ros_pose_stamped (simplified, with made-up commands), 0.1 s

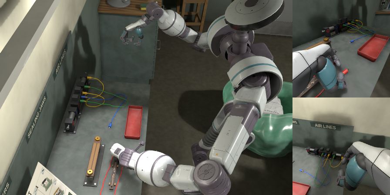R 519 -429 331, 11 43 -90, 97 -25 0, 11, tips 24 36 133, 26 81 135, 9 54 93. L 588 162 23, -27 -34 -90, -78 63 0, 12, tips 24 -35 133, 26 -81 135, 9 -55 92. Base. Camera 653 1235 1464, -11 -72 -68, -99 10 5
right_pose: {position: {x: 0.5194, y: -0.4289, z: 0.3314}, orientation: {x: -0.769, y: -0.598, z: -0.178, w: 0.138}}
right_gripper: {position: 0.0112}
right_thumb: {thumb_x: 0.0243, thumb_y: 0.0359, thumb_z: 0.1328}
right_index: {index_x: 0.0258, index_y: 0.0809, index_z: 0.1351}
right_middle: {middle_x: 0.0086, middle_y: 0.0540, middle_z: 0.0930}
left_pose: {position: {x: 0.5876, y: 0.1615, z: 0.0232}, orientation: {x: 0.419, y: -0.880, z: 0.097, w: 0.201}}
left_gripper: {position: 0.0124}
left_thumb: {thumb_x: 0.0239, thumb_y: -0.0353, thumb_z: 0.1330}
left_index: {index_x: 0.0258, index_y: -0.0814, index_z: 0.1355}
left_middle: {middle_x: 0.0088, middle_y: -0.0547, middle_z: 0.0924}
base: {forward: 0.0000, left: 0.0000, turn_left: 0.000}

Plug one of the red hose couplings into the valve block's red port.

right_pose: {position: {x: 0.5197, y: -0.4290, z: 0.3317}, orientation: {x: -0.769, y: -0.598, z: -0.178, w: 0.138}}
right_gripper: {position: 0.0113}
right_thumb: {thumb_x: 0.0239, thumb_y: 0.0359, thumb_z: 0.1328}
right_index: {index_x: 0.0259, index_y: 0.0810, index_z: 0.1352}
right_middle: {middle_x: 0.0086, middle_y: 0.0540, middle_z: 0.0931}
left_pose: {position: {x: 0.5821, y: 0.1558, z: 0.0096}, orientation: {x: 0.419, y: -0.880, z: 0.098, w: 0.200}}
left_gripper: {position: 0.0125}
left_thumb: {thumb_x: 0.0239, thumb_y: -0.0351, thumb_z: 0.1330}
left_index: {index_x: 0.0258, index_y: -0.0815, index_z: 0.1354}
left_middle: {middle_x: 0.0088, middle_y: -0.0547, middle_z: 0.0926}
